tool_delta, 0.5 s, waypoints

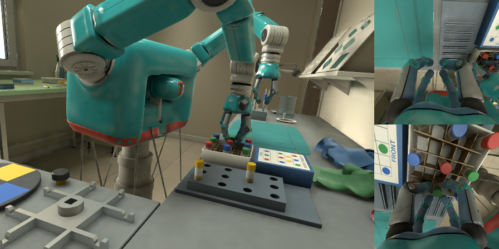R 153 177 669, -3 100 -3, -66 0 75, 29, tips 0 -21 123, 22 0 123, 0 21 123, -20 0 123. L 273 73 811, -2 100 0, 47 1 -88, 21, tips 0 17 123, 17 0 123, 0 -17 123, -17 0 123. Base. Camera 250, 2 22 98, 100 -8 0

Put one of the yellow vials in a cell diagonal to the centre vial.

R540484469500500495502t500499500i501500500m500502500r498500500 L500500500500500500501t500500500i500500500m500500500r500500500 B500500500
